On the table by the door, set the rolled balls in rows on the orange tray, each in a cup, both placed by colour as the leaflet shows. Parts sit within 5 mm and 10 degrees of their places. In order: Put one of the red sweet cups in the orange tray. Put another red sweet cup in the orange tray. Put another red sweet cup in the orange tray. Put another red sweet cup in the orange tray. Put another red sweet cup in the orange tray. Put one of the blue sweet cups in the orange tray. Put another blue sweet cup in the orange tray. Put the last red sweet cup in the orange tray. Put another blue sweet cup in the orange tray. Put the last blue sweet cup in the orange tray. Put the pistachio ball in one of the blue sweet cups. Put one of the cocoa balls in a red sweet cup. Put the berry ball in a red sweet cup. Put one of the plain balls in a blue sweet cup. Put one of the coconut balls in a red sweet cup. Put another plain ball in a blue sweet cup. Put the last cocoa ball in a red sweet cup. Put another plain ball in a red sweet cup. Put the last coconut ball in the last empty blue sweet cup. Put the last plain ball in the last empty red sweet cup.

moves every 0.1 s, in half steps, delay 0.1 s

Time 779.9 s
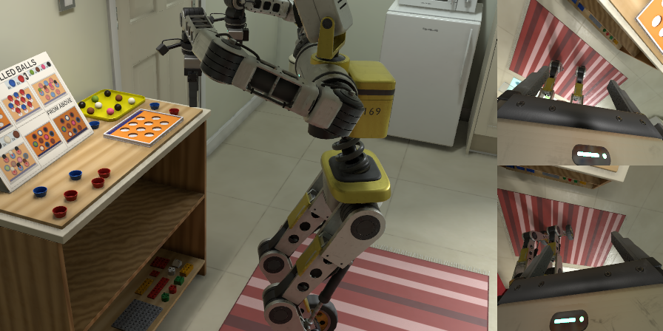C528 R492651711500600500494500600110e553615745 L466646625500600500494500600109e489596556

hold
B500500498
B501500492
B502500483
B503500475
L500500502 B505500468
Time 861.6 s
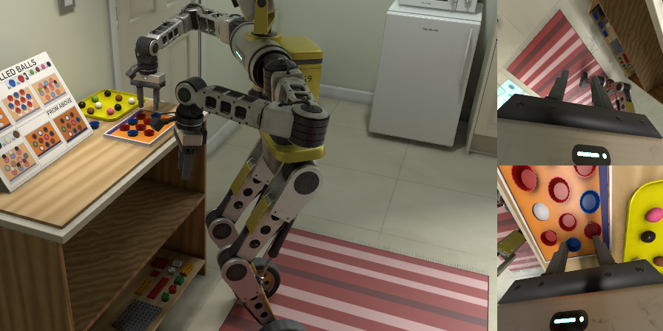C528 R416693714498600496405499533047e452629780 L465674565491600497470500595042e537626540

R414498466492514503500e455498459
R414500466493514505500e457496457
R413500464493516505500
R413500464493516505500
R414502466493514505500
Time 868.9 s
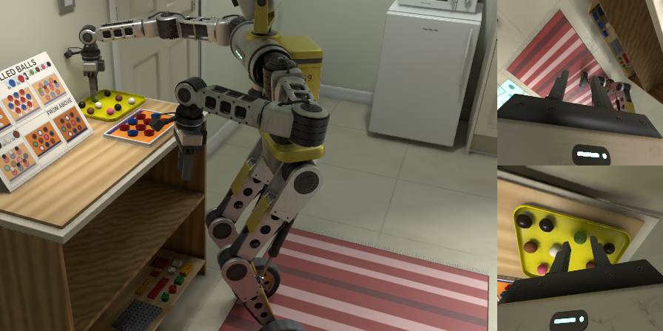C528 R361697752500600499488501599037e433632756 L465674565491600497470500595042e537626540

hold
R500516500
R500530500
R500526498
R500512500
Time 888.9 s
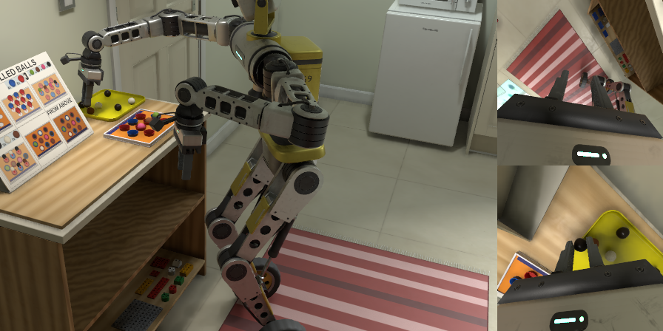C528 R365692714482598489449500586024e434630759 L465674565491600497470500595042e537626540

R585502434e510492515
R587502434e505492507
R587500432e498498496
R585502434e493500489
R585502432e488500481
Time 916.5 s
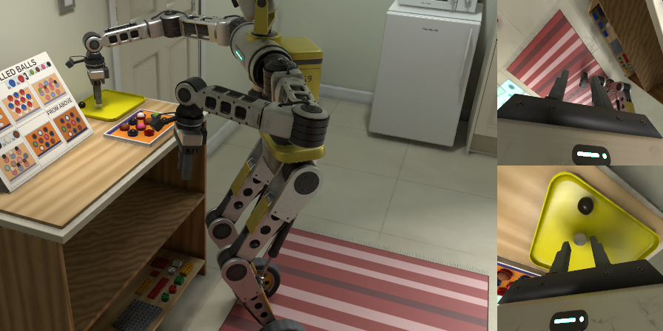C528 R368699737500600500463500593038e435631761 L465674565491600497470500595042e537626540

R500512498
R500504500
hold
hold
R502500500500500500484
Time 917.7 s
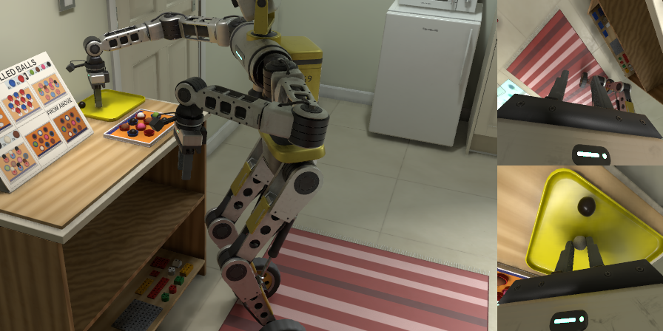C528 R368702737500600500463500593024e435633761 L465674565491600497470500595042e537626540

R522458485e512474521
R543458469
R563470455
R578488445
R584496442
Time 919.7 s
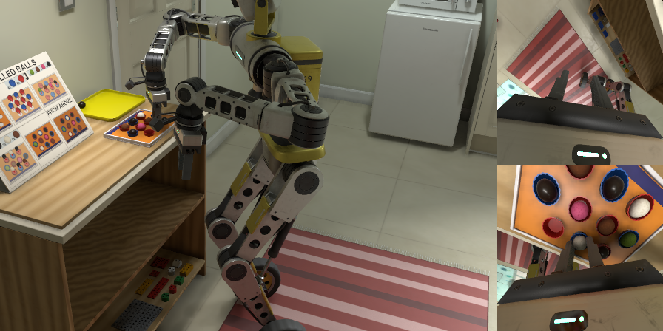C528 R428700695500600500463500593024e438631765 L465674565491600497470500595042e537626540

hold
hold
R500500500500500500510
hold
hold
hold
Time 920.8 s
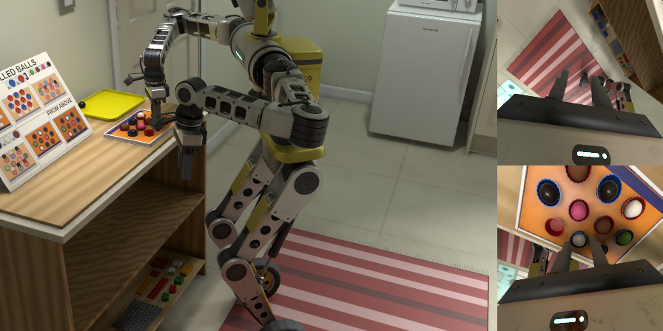C528 R426696696500600500464500593034e438629766 L465674565491600497470500595042e537626540

R419482545498506504500
R411494548498506504500
R409498551498506504500
R409500551500506504500
R409500551501508506500e496492496
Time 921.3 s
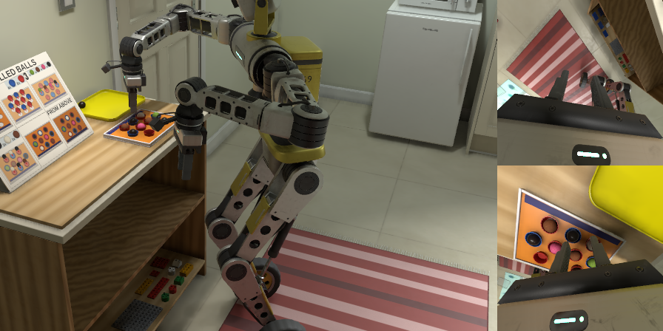C528 R403692709496600498470501595038e442628771 L465674565491600497470500595042e537626540

R409500549499508506500
R409500549499506506500
R411502550500506504500
R411500550501506506500
R409500549499506506500
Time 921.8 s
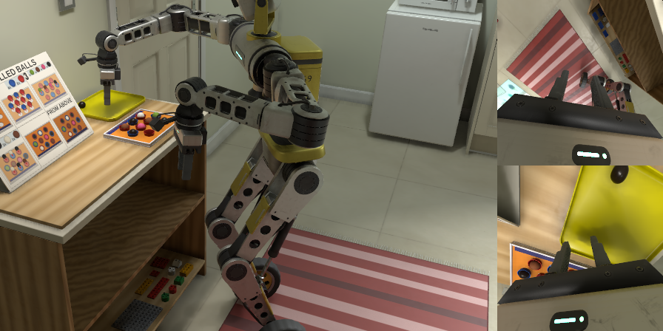C528 R378692723492600498476500597038e440628768 L465674565491600497470500595042e537626540

R409502549499506506500
R413506546501506506500
R426510539500506504500
R441514529500506504500
R468518516500504504500
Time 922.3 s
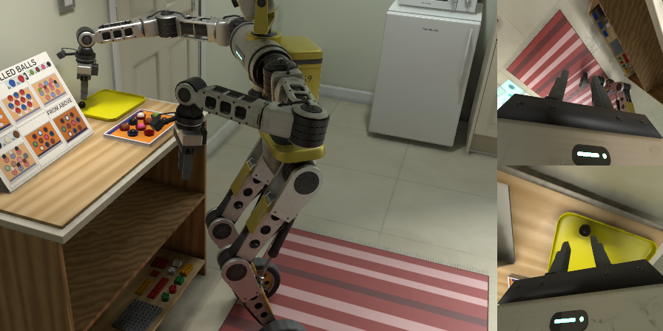C528 R355694735488599497482501598038e432630756 L465674565491600497470500595042e537626540

R488516503
hold
hold
hold
hold
R500518500
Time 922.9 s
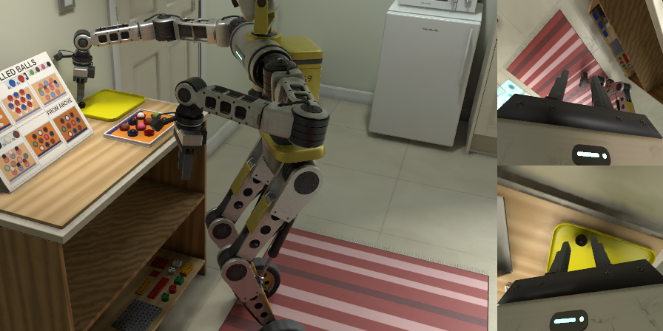C528 R352696736486599497483500599038e430632751 L465674565491600497470500595042e537626540

R500532500
R500526500
R500512500
R500504500
hold
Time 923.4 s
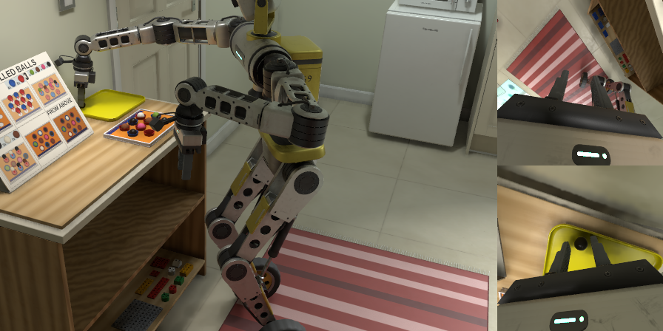C528 R352701737486599498483500599038e430635750 L465674565491600497470500595042e537626540

R500502500500500500483
R500500500
hold
hold
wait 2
R500484500
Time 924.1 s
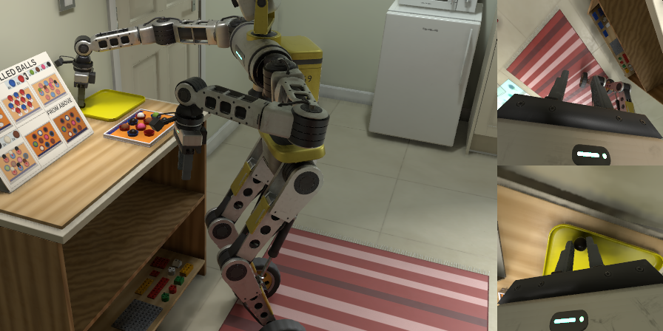C528 R352701736486599497483500599024e430635750 L465674565491600497470500595042e537626540

R506468497e506478515
R524460481e512470533
R545460467
R565472450
R582488438
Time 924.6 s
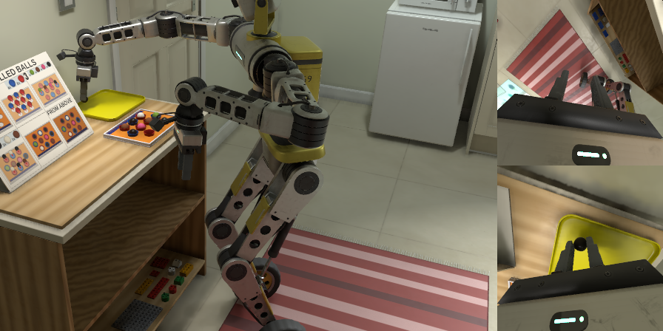C528 R357693732486599498483500599024e433630757 L465674565491600497470500595042e537626540

R587496434
R587500434
R587502434e510492515
R587502434
R587500432
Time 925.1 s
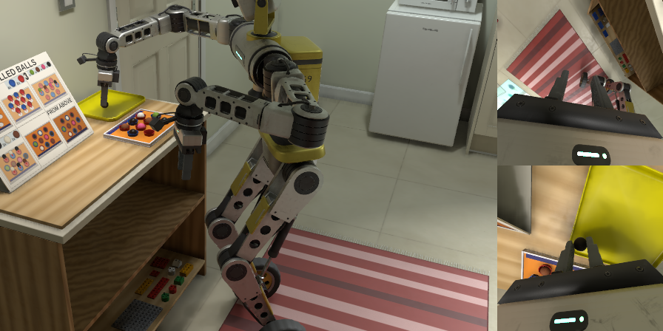C528 R381692715486599498483500599024e439627767 L465674565491600497470500595042e537626540

R587500432
R587500432
R587500434
R585502434e479494472
R583504434e476498464
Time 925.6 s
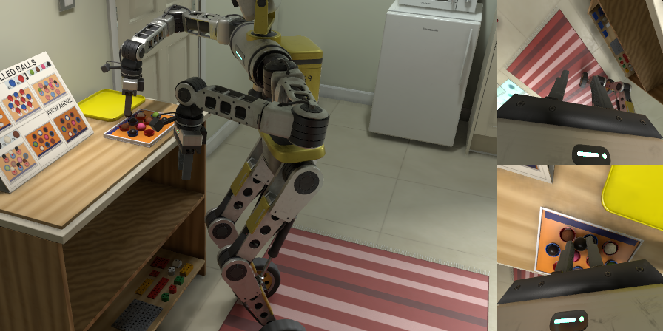C528 R405692696486599498483500599024e437628765 L465674565491600497470500595042e537626540

R574512441e476508463
R559524455e477512460
R533530474e487516475 Le500500500
R511528491e497518492
R502524500e500510496
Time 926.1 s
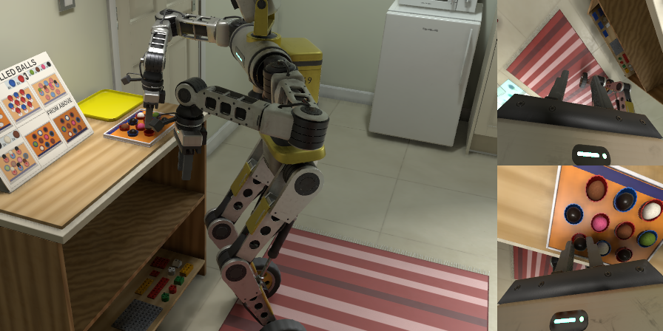C528 R423696683486599498483500599024e432630755 L465674565491600497470500595042e537627540

R500518500
R498508500
hold
hold
hold
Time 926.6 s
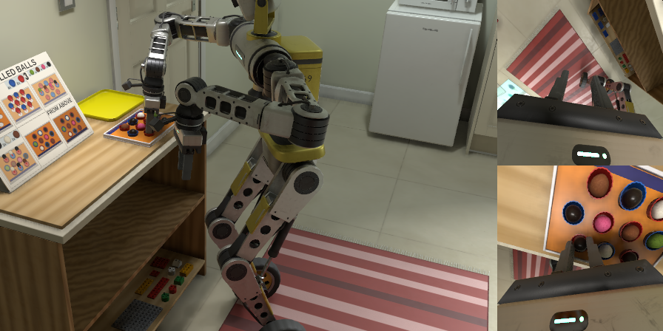C528 R423700683486599498483500599024e432631755 L465674565491600497470500595042e537626540

R500500500500500500510
hold
hold
hold
R500496500
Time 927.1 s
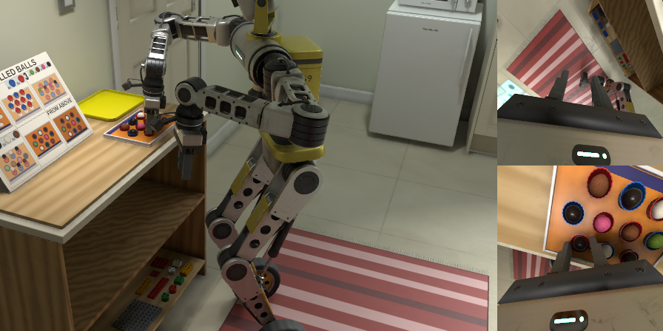C528 R423700683486599498483500599034e432631755 L465674565491600497470500595042e537626540

R500480500
R500460500500500498536
R502436500501500494500
R504416502503500490500
R509404505503500490500
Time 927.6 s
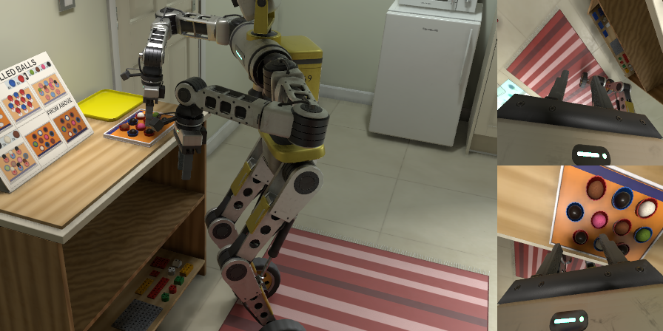C528 R423689683489599498483500599070e432628755 L465674565491600497470500595042e537626540

R517404510501500490500
R536420518501500490500e514458517
R553444526503500490500e517466524
R551470526e515488522
R538492520502500496500e510500517
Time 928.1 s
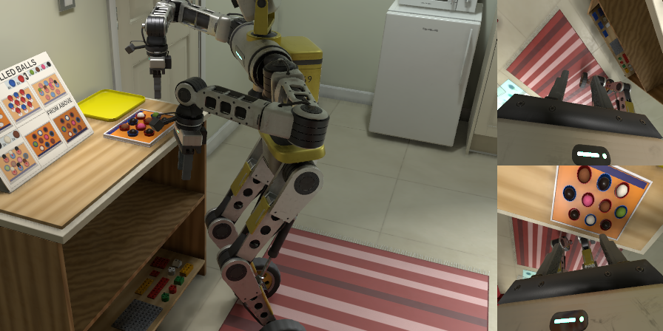C528 R432668687498600499483500599070e435617759 L465674565491600497470500595042e537626540

R521502512
hold
hold
hold
hold
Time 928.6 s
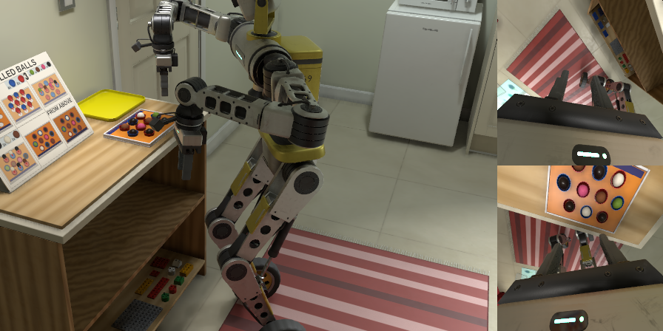C528 R436668690500600500483500599070e436617762 L465674565491600497470500595042e537626540

hold
hold
hold
hold
hold
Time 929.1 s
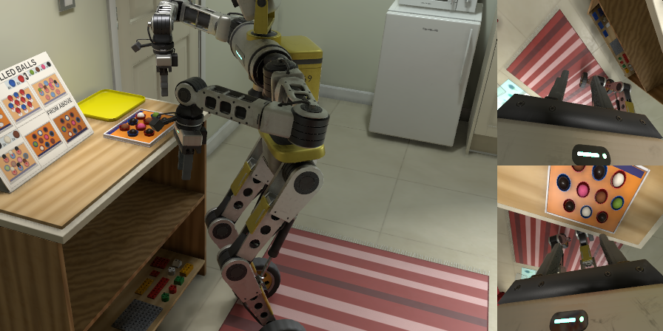C528 R436668690500600500483500599070e436617762 L465674565491600497470500595042e537626540

done
